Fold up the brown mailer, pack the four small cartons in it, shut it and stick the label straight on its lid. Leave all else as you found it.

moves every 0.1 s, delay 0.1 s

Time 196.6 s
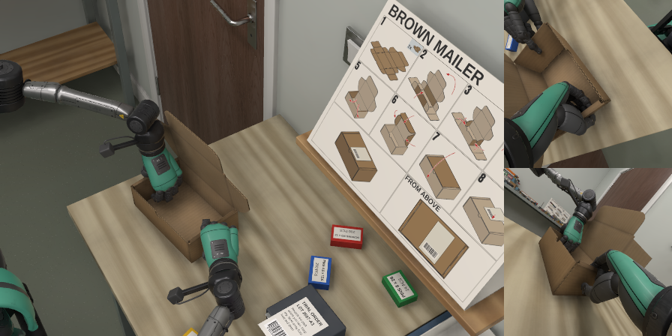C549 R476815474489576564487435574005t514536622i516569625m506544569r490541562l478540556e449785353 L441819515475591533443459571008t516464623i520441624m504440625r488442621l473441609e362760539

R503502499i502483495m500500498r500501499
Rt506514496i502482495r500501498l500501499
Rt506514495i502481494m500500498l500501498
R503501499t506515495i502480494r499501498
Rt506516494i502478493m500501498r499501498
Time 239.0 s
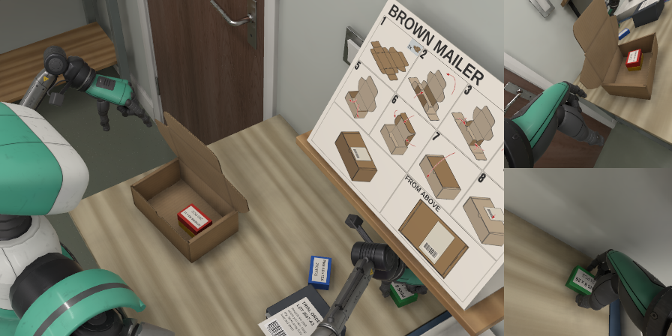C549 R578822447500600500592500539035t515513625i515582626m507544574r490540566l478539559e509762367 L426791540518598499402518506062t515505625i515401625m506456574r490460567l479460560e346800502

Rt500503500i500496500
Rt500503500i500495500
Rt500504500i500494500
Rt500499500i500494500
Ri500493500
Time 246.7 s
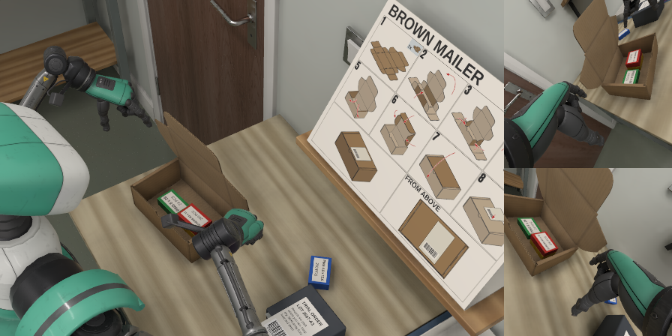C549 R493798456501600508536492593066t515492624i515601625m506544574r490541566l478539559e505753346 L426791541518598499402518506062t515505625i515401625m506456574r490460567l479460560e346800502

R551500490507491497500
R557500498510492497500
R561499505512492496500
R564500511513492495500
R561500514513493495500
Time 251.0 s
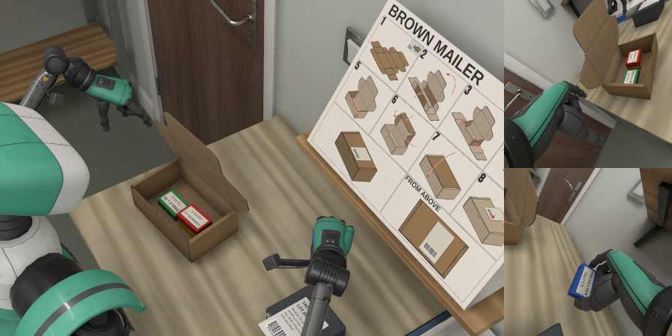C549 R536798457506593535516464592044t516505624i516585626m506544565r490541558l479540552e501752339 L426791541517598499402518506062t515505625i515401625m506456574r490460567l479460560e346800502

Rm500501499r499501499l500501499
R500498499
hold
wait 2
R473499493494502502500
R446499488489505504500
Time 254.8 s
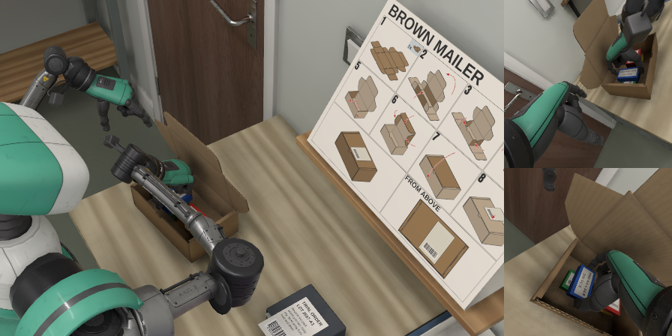C549 R455811504500600500575500566048t516504624i515587626m506545563r490542556l478541551e491767421 L426791541517598499402518506062t515505625i515401625m506456574r490460567l479460560e346800502

R497462483499498501500t500490500i500512500m500499505r500499504l501498503
R506470466497494502500t500492500i500510500m500498507l501499505e521488478
R519482452495489503500m500499507r500499506e532492458
R530489449494486504500m500500506l500500502e533495445
R534493454493485506500r500500504l500500502e528497441
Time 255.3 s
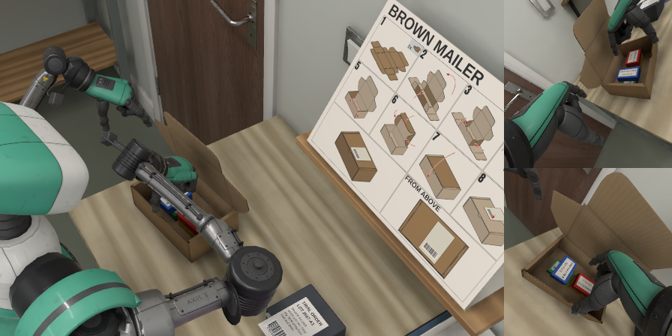C549 R459797489497600496567505574062t515494624i515600626m506543571r490540562l479540556e499761413 L426791541518598499402518506062t515505625i515401625m506456574r490460567l479460560e346800502

R538495458492484506500m500501503r500500502e522495439
R537498463492483506500r500500502l500500502e516495442
R525498476495488504500m500500501l500500502
hold
R501500499
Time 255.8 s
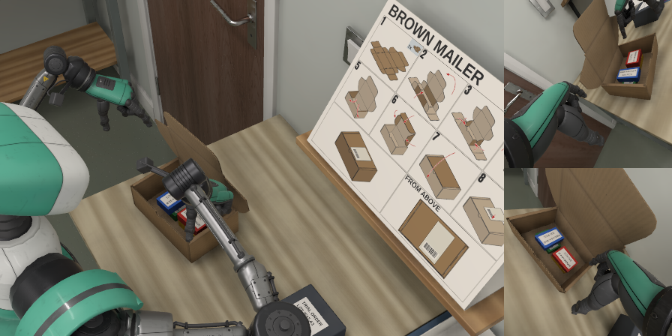C549 R474795471491598484547518587063t515494624i515600626m506544574r490540566l478540558e509759385 L426791540518598499402518506062t515505625i515401625m506456574r490460567l479460560e346800502

hold
Rl501499501
B496504500
B490511500
B481519500
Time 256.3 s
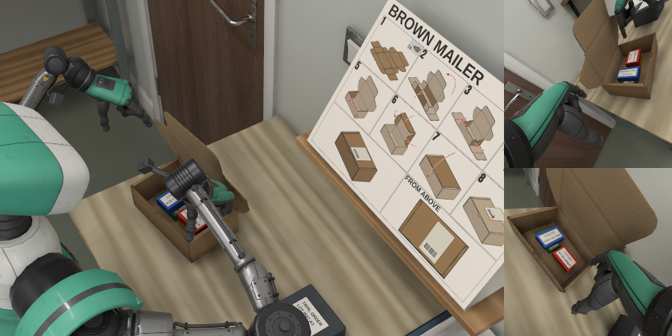C549 R473796471490598484547519586063t515494624i515600626m506544574r490540566l479539560e507759385 L425791541517599499402517506062t515505625i515401625m506456574r490460567l479460560e344800502

B475526499
B469531499
B467535499
B465536500
B466535499
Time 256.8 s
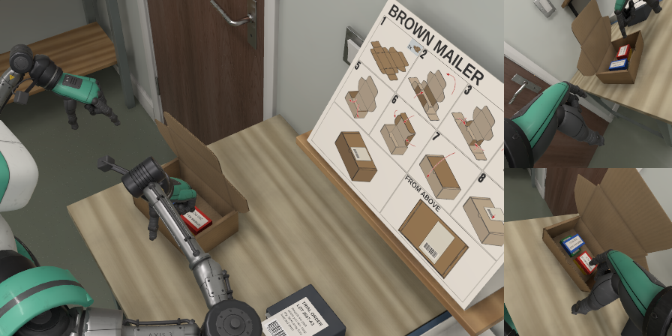C549 R450795473491598484547519586063t515494624i515600626m506544574r490540566l479539560e485759386 L402791542517598499402517506062t515505625i515401625m506456574r490460567l479460560e322800504

B468532499
B473528499
B479522500
B486515500
B493507500
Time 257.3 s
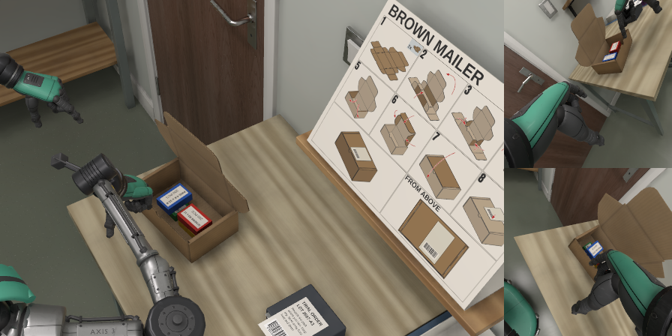C549 R431795474491598484547519586063t515494624i515600626m506544574r490540566l479539560e467759388 L383791544518598499402518506062t515505625i515401625m506456574r490460567l479460560e304800506

hold
hold
hold
hold
hold
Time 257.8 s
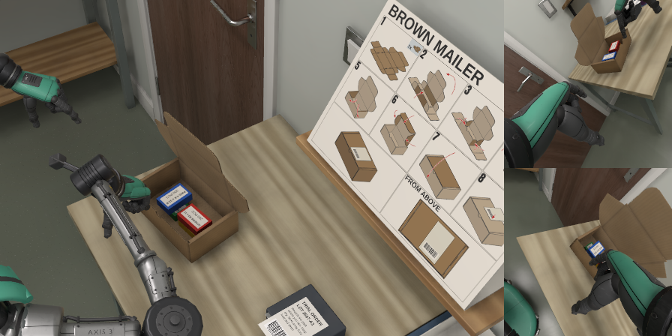C549 R432795474490598484547519586063t515494624i515600626m506544574r490540566l479539560e466759388 L384791544517598499402517507062t515505625i515401625m506456574r490460567l479460560e303800506

R512493483511486494500 L507495490504510491500
R525488466522472488500e497501408 L516490481507520482500
R532485458528464485500e483494384 L521487476509525477500
R530486462528464485500e468483391 L521488479509525477500
R525489474523470487500e467475418 L517491486508520481500
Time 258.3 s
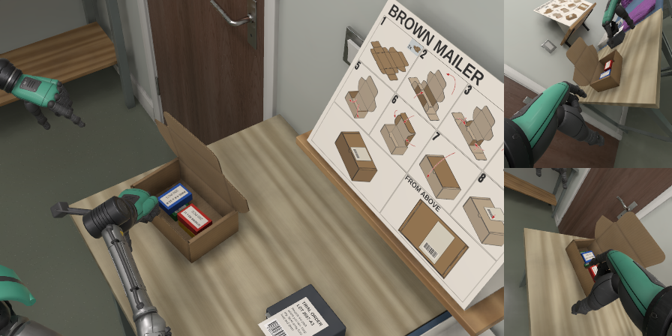C549 R443790462508598518505482598063t516494624i515600626m506544574r490540566l479539560e460756348 L392786536544590500417541539062t515505625i515401625m506456574r490460567l479460560e308804501

R519493485517478490500 L513495493505514487500
R516494491514483493500 L511496496504511490500
R516495490512484494500 L512497495503510491500
R517495490512485494500 L512496494503510491500
R516495492512486494500 L512495494504510491500
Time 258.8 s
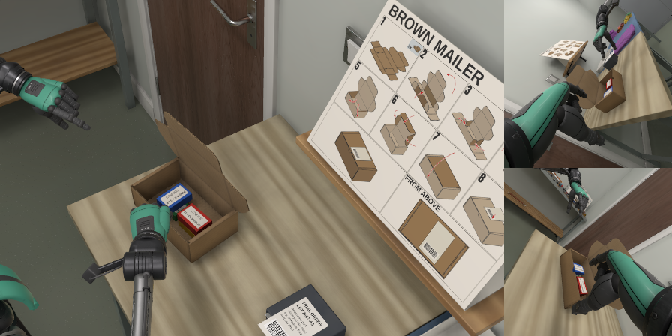C549 R451787457511590543473461588063t515494624i515600626m506544574r490540566l479539560e451748332 L398784533560580496435551557062t515505625i515401625m506456574r490460567l479460560e312806500

R516496494511486494500 L512496496504509492500
R516496496511486494500 L513497497503509492500
R517495496511485494500 L514497497503510491500
R522494497514481492500 L519496496504512489500
R528492498517478491500 L525494497505514487500e528496506
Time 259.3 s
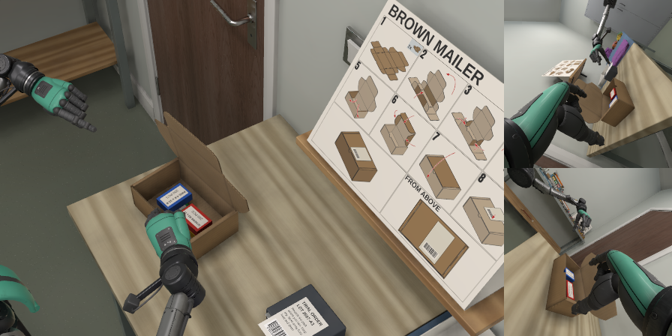C549 R459784455506578562448449569063t516494624i515600626m506544574r490540566l479539560e449746329 L405781530570570490455555570062t515505625i515401625m506456574r490460567l479460560e319806501

R532492502518479491500 L529494498505514487500e532493508
R533493506516481492500 L531495500505513489500e531491509
R532495510512484493500 L530495501504510491500
R532495512510486494500e516533539 L530496503504509492500
R531495514508489495500e513534542 L529497504503507493500
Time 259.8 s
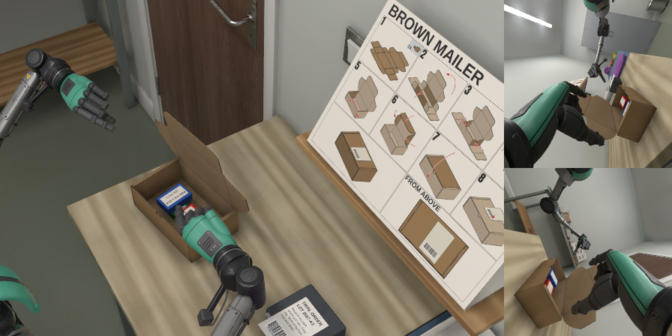C549 R475780458491559581423445532063t516494624i515600626m506544574r490540566l479539560e456756341 L421778529580556478483556581062t515505625i515401625m506456574r490460567l479460560e333802506

R531498516506492496500e510531545 L530497505502505495500
R530498518504495497500e509523547 L530498506501503497500
R530498521503497498500e507518549 L530498509501501498500
R530499529e507509555 L531500512501500499500
R527500534 L532500515
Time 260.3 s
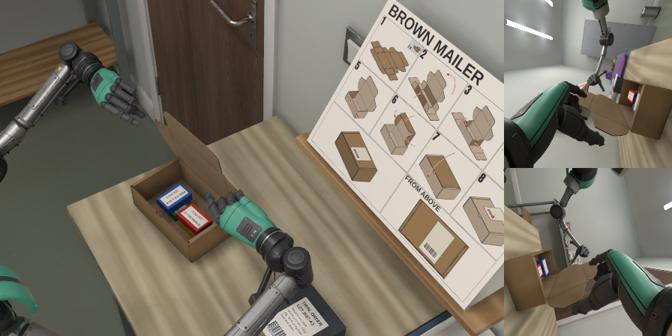C549 R492779469484551584417446517063t516494624i515600626m506544574r490540566l479539560e462771370 L438777533581551473493554584062t515505625i515401625m506456574r490460567l479460560e349792511

R517499525 L521499511
hold
R501498500
R500498498
R500499499500500500500 L500500500
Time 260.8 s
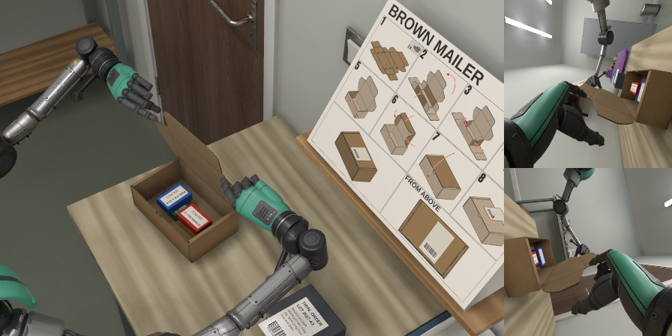C549 R496779475485552584417446518063t515494624i515600626m506544574r490540566l479539560e463770380 L443777536582551474493554584062t515505625i515401625m506456574r490460567l479460560e353787513

hold
R500500501
hold
hold
L500498500
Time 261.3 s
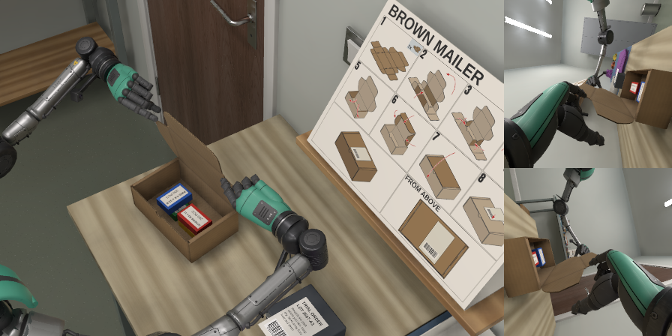C549 R496779475484552584417446517063t515494624i515600626m506544574r490540566l479539560e463770380 L444777536582552474493554584062t515505625i515401625m506456574r490460567l479460560e353787513

R501499500
hold
hold
hold
R485499514497500503500 L513497482498500503500
R472498527494500506500 L524496468495500506500e507503493
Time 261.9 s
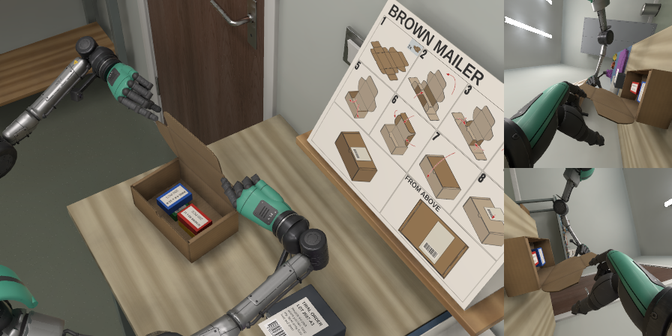C549 R496779475484552584417446517063t515494624i515600626m506544574r490540566l479539560e464769380 L444777536582552474493554584062t515505625i515401625m506456574r490460567l479460560e353787513

R476497523492503510500 L520495472490497509500e503504495
R491496509492507514500 L508495489487493510500
R499496500491512518500 L500495498484488511500
R500496499491515520500 L499496500482485512500
R498496499492515520500t500501500 L499497499481485511500
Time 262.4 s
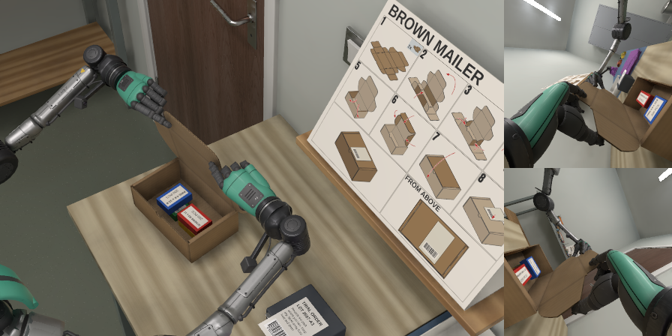C549 R489778483480559578432434532063t515494624i515600626m506544574r490540566l479539560e463772379 L451775527575559471477565572062t515505625i515401625m506456574r490460567l479460560e353790510

R497497498493515520500t500501500 L498497497481485509500i500499501
R494498498495514520500 L497497495481485507500t501500500
R491498497497514519500i499500500e490513476 L496497492481485505500t502500500i499499500
R489498498501514520500e485522479 L496498490480486502500i498500500e481521483
R489499499505514520500t504502501e480529483 L497499489479487498500e480522480
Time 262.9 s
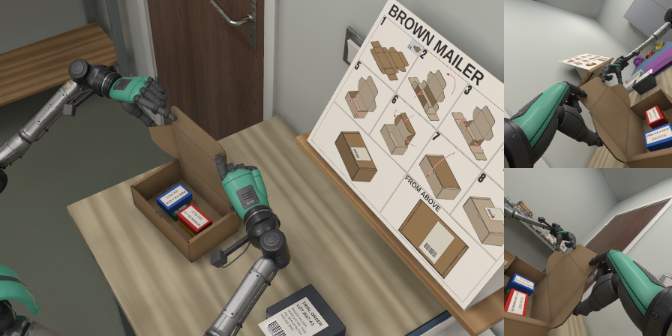C549 R486777482479560577472421555063t512493624i516599626m506544574r490540566l479539560e458778365 L450774525574560470450579534062t512506624i516401626m506456574r490460567l479460560e344801503

R489499500509513519500i499500499e475535489 L499499488480487494500t505499500e481522476
R489500502512512517500t505503501e471537495 L500499488481487491500t504498501e481520475
R489500503514512516500t506503501e466541504 L502500488482488488500t503491502i500506501m500500499r500500498l500500498e482517475
R490500505516511514500e461543512 L504501489483489486500t502483502i500513502m500500497r500500497e487515474
R492501507519511512500i500501500e454545524 L506501490486490483500t503481502i501516502r500500497l501500497e496514468
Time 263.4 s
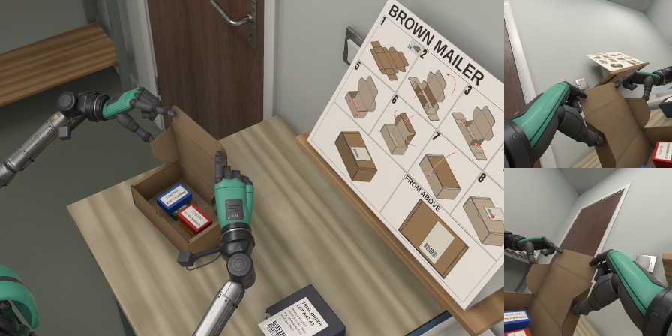C549 R481776483481541589507410543062t513494624i515598625m506544574r490540566l479539560e447792362 L450773520586541470456590499061t513506624i515403626m506456574r490460566l479460559e336809493

R493503508521510509500t504502501e447545537 L508501492489490481500t502505499i500493498m500500501r500500501l500501501e507512462
R495504509523509506500 L509503494491491479500t502513498l500500502e519508457
R496505510522507503500t503502501 L510503495494493479500t502516498l500500502e526503460
R497503509515504501500 L508502497497496485500t502510498e520500475
R499501505505501500500 L504501499500498494500t501506499i500499500e507500495
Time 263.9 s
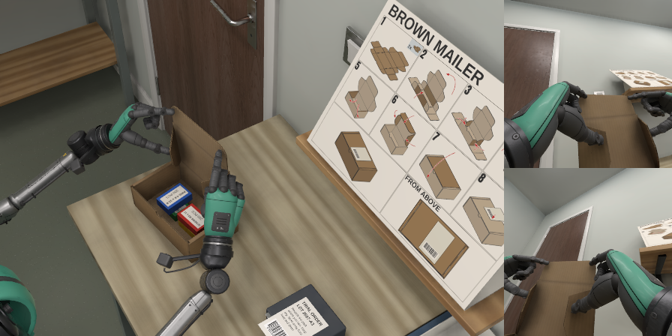C549 R479775487492505600525403507061t517495625i515599625m506544574r490540566l479539560e423811379 L453773517598506479489597476062t515506624i515402625m506456574r490460566l479461559e340814475

R502498500494498499500t501501500 L499499502501502506500t501502499e484499525
R503496497485495499500t500500499 L497497504503505515500e465493554
R504495495478493498500t499500499 L495496506505507522500t499499500
R506495494475492496500t498500499 L494497508508508525500
R508496495476491492500 L494498509511509522500
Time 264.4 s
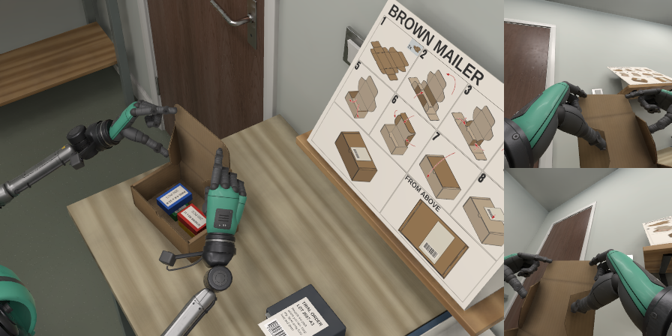C549 R480775487488519597523405521061t518496625i515599625m506544574r490540566l479539560e431807372 L453773518595519475476595480068t517512623i515401625m506456574r490460566l479461559e331810492

R509498494480489488500t498500500 L493499510514511518500t499498499
R508500485484487485500 L486501510517513514500t501498499
R506500476487487485500t499499500 L478500510517513511500t500496501
R502499481492492490500 L482500506511509506500t495496501
R500498492 Lt499497502
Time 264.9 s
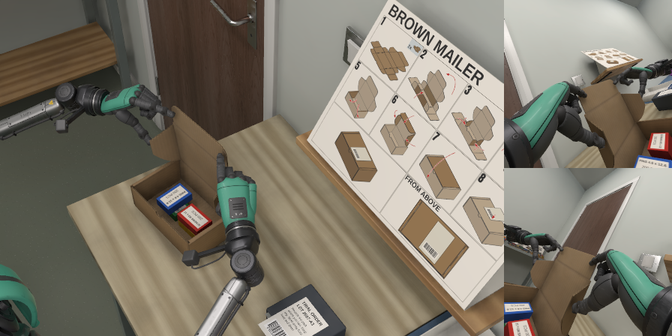C549 R483776480478553582497416554061t515495624i515599625m506544574r490540566l479539560e450789362 L447774522579553468447584510065t516509623i515401625m506456574r490460566l479461559e320791518

R499500499 L499500500
R501500500500499500500
hold
hold
L500499499
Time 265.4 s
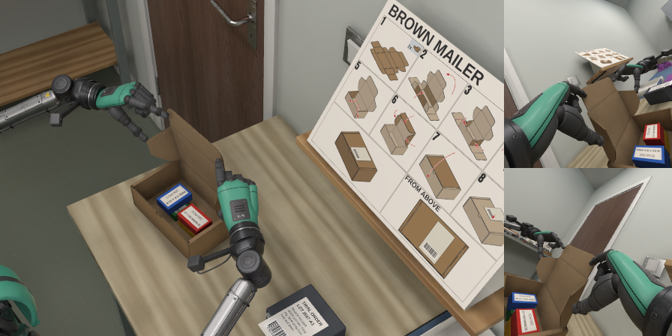C549 R484776478478556580492417556062t515495624i515599625m506544574r490540566l479539560e451787361 L445774523577555468446583515062t515506625i515401625m506456574r490460566l479461559e320790519

Le495489509
Le490477516
Le488471519
L499500500e490471517
L499501500500500501500e493473515
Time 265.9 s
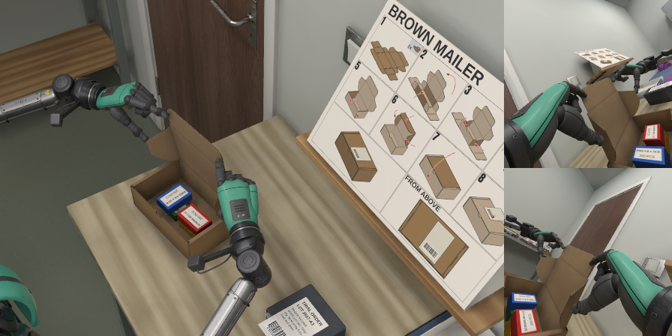C549 R484776478478556580492417556062t515495624i515599625m506544574r490540566l479539560e451787361 L445773523577555468446583515062t515506625i515401625m506456574r490460566l479461559e317783524

Le496473513
Le496475511
L499500500e497476509
Le498477508
Le499477507
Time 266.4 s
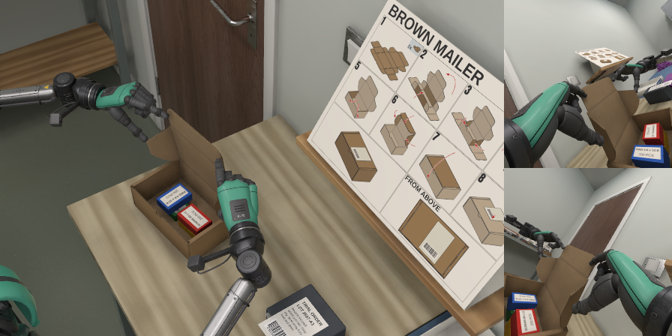C549 R483776478478556580492417556062t515495624i515599625m506544574r490540566l479539560e451787361 L445774523576556468446583515062t515506625i515401625m506456574r490460566l479461559e314769530

L500500500e501478507
L500500500e501478506
R497500497501502502500t500505500i500495500 L497499499500499501500t500498500i500504500e497480504
R487500487503506509500t500511500i500490500e487503474 L490495493500495502500t500492500i500509500e485486501
R479501477505510515500t500513500i500487500 L483492486501491503500t500490500i500511500
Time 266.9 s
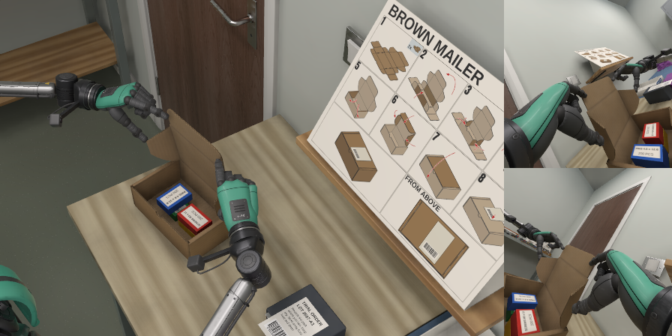C549 R483776477478555580493417555060t515495624i515598625m506544574r490540566l479539560e451787360 L445774523576556468446583515061t515505625i515402626m506456574r490460566l479461559e313758533

R475501473506512518500t499513500i500488500 L481491483501489504500t500491500i500511500
R477501476506512518500t499512500i500488500 L483490484501488504500t500491500i500511500
R480502481506512518500t500505500i500495500m500500499l500500499 L487491487501489504500t500491500i500510500
R483502485506512518500t500499500i500499500m501500500l500501500e463516481 L490492489501489504500t500491500i500504500
R486502488506511518500t500502500i500498500m501500500e466515486 L493491491501489503500t500502500i500501500
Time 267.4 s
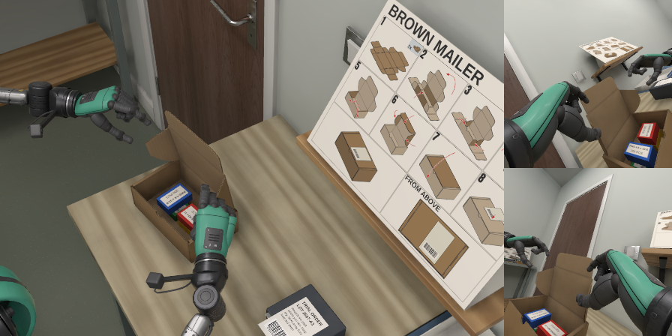C549 R473776466481541589528415545033t515514624i515580625m506544574r490540566l479539560e436792342 L436770516577561483439579505038t515491625i515420626m506456574r490460566l479461559e301756531

R489502492506511518500t500503500i500495500m500499500 L495490492501489503500t500497499i500507499m500500499r500500499l500500499
R493502497505511518500t500499500i500499500m499500500 L499490494501489504500t500500499i500502500m500500501r500499500l500501500
R495502502505512517500t501500500i500499500l500499500 L503490495501489504500t500497500
R493505509505512517500t501506500i501494500m500500499l500500499 L507491495501489504500t500498500i500501500m500500501l500500501
R491508516506512517500t500503500i500499500m500500501l500499500 L511490494501489504500t500497500i500499500
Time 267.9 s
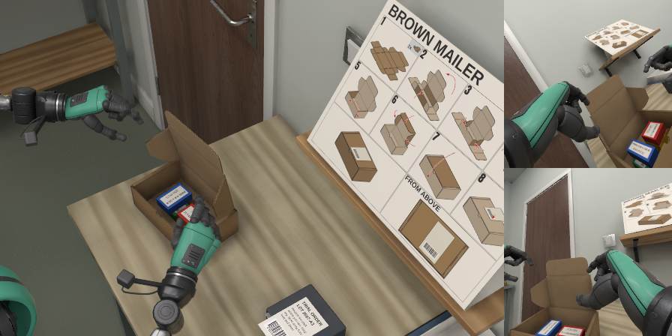C549 R468776463490528596561426528032t515513624i515578625m506543574r490540566l479539560e423797337 L435765513575567499434574494032t515487624i515424626m506456574r490459566l478461559e300756531

R488510524506512518500i500501500 L514490493501489504500
R486512531506512518500m500500501e481527534 L518490492501488504500r500501500
R484514537506512518500e473532547 L522490492501488504500
R484516543506512518500e463533558 L526489492502488504500
R484518549505512518500e461528566 L529491493502489504500
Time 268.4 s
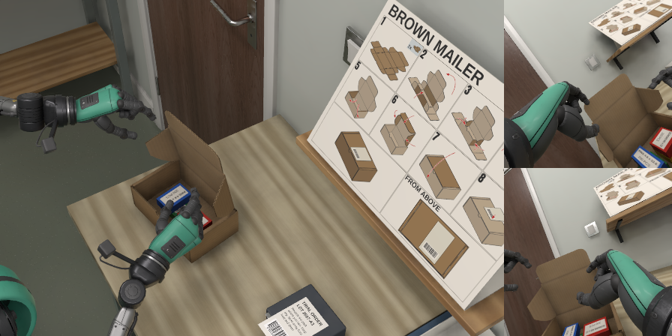C549 R461782479505515599587451503029t515516624i515577625m506543575r490540566l478539560e410812357 L444760510567572516431569480029t515484624i515423625m506456575r490460566l478461560e321759534

R487515547505511516500e470517560 L528490494501490503500
R492509529503507510500e486507535 L517494496
R497502509e498501511
Re501500499 L499500499501499500500
hold
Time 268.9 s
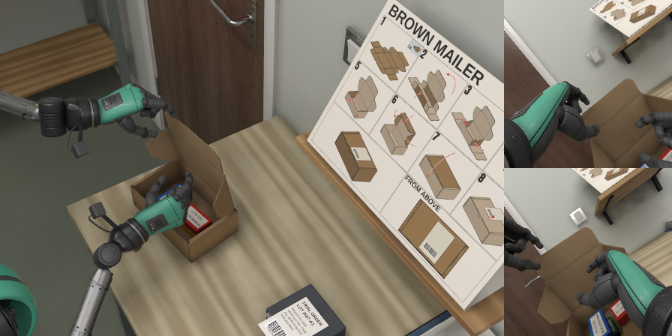C549 R457787494516511598594467489029t515516624i515577625m506543575r490540566l478539560e402817373 L453757508562574524431567473029t515484624i515423625m506456575r490460566l478461560e334759533

R500500500
R504499504 L505500502
R514497515e526497511 L519501507
R523496523e540493516 L529504510
R521497519e535493513 L527513511
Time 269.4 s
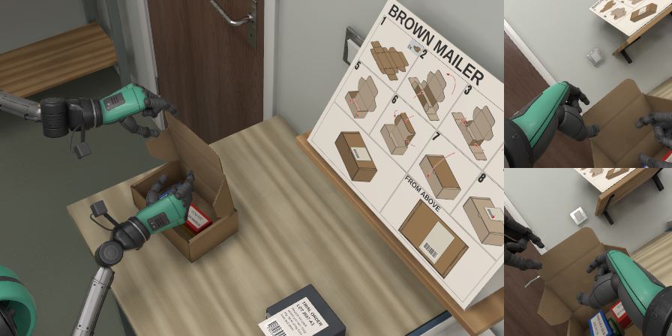C549 R459786496515511598594467489029t515516624i515577625m506543575r490540566l478539560e406816375 L455757509562574525431567473029t515484624i515423625m506456575r490460566l478461560e336759532

R512499510e520495507 L515518507
R504499504 L499515499
L489508492501500498500
L484507487502500496500
L483511485502500495500
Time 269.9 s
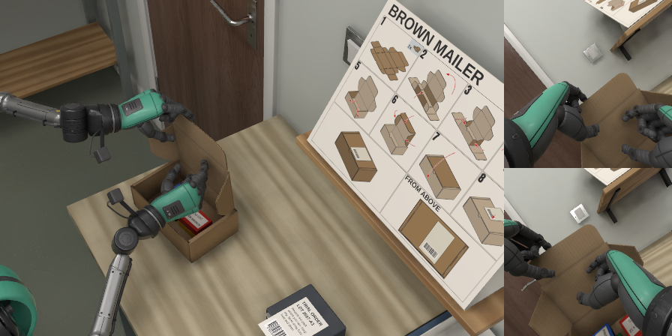C549 R465786502516512598594467489028t515516624i515576625m506543575r490540566l478539560e416814379 L460764510563573525432568473030t515484624i515422626m506456575r490460566l478461560e338763531

L483515485502500494500i500502500
R500500501i500504501 L485519487502501494500i500504500
Ri499506501 L489523489502501494500i500506500
R501500500i499508501 L492527492502500495500i501509500
R501502496i499509501 L496527495502500495500i501511499
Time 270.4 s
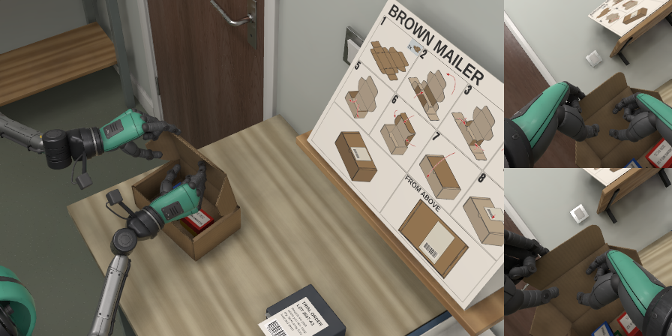C549 R465786501516512598594467489026t515516624i515573625m506543575r490540566l478539560e415814379 L453771504571564528440576476033t515484624i514416625m506456575r490460566l478461560e331772529

R500506488i500509501 L498526498501500496500i502513499e493514495
R499512473i500507500 L501526501501500496500i502516499r500499501e494512495
R498515461i500499500 L503524503501500496500i503519499
R496510455i500496500 L503520503501500496500i502514499
R494504455i500496500 L503517503502500496500
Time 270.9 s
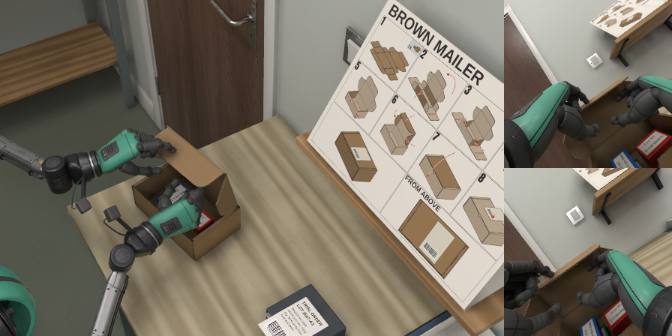C549 R464791489516512598594467489031t515516624i515581626m506543575r490540566l478539560e411814364 L452781503577556530448583479029t515484624i515424625m506456574r490460566l478461560e328779526

R493500458 L504516504502500496500
R494499464 L507517506501500496500
R497499478 L511518509501500496500i500508500
R500500492 L513518510502500496500i499506500
L509512508i499503500
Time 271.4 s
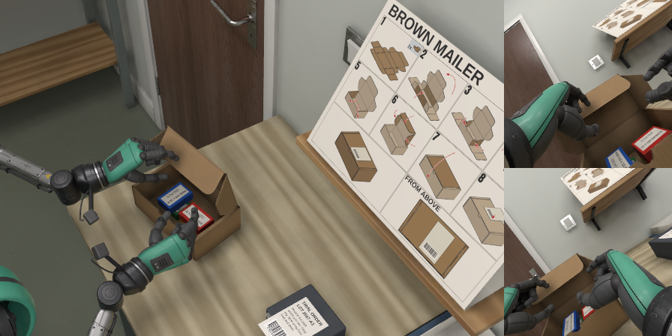C549 R461791472515512598594467489029t515516624i515578626m506543575r490540566l478539560e407810349 L455787505581549532455587482026t515484624i516428625m506456574r490460567l478461560e328783524

L502503503499500501500i499501500
L492489495497500505500i499499500
L487478491497499508500i499498500e497484510
L490471492497499509500i499497500e501479512
L496469497497500509500i500496500e506478512
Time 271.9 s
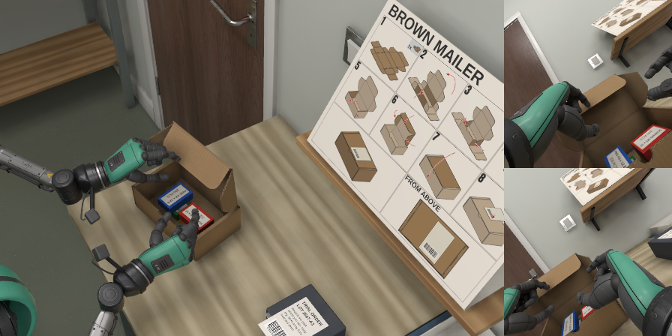C549 R462791472516512598594467489029t515516624i515578626m506543575r490540566l478539560e407810349 L454786504580552531452585481026t515484624i515428625m506456574r490460567l478461560e328782524

L501466501497501507500i500496500e508479511
R500500500 L503469502498500505500i500497500e508481509
L502480501499500503500i500498500e506488504
hold
hold
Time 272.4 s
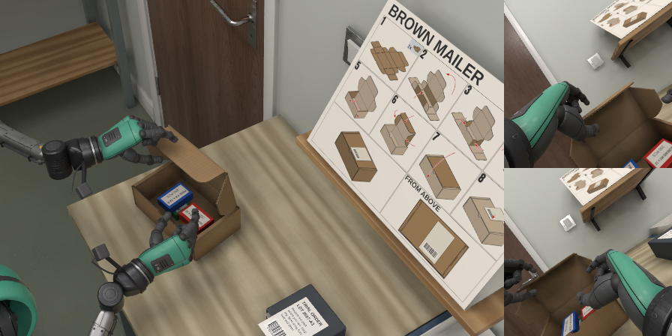C549 R462791472516512598594467489029t515516624i515578626m506543575r490540566l478539560e406810349 L453772504573561529443579477029t515484624i515423625m506456574r490460567l478461560e331773529

hold
hold
hold
L500500501
L501500501
hold
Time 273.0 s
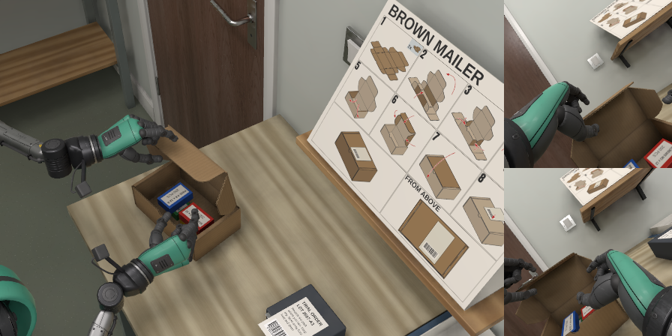C549 R462791472516512598594467489029t515516624i515578626m506543575r490540566l478539560e406810349 L453772504573562529443579478029t515484624i515423625m506456574r490460567l478461560e331773529

L500500500
hold
R500500499500499500500
R513493493498493498500 L484498502495503501500
R532483484494484495500 L462496506489507502500
R543475480491478493500 L454496517484510502500
